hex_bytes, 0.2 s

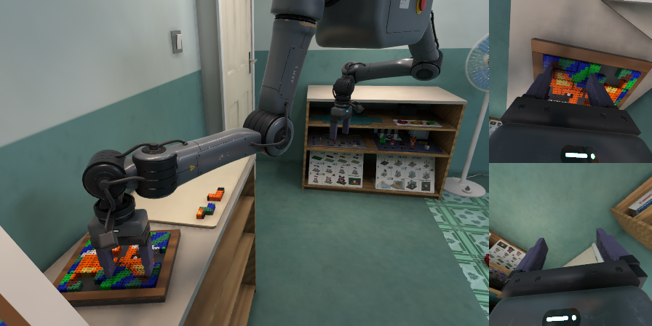R 420 451 1326, 0 100 0, -72 0 -69, 94. L -241 433 474, 0 100 0, -100 0 -4, 66. Base. Camera 481, -1 40 91, 100 2 0

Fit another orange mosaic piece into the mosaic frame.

8008008008008008000007A080477C8028017E337D800800800
